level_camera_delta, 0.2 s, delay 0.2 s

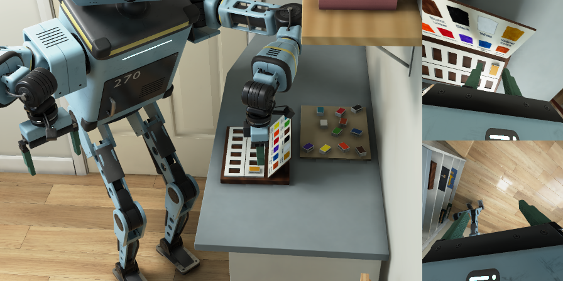R -431 1008 1255, 0 100 0, -81 0 -59, 110. L 79 1208 1486, 3 100 1, -5 1 -100, 44. Base. Camera 1286, -3 61 79, 100 5 0

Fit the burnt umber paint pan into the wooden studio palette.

R500500500 L578446523501489493500 B500500500
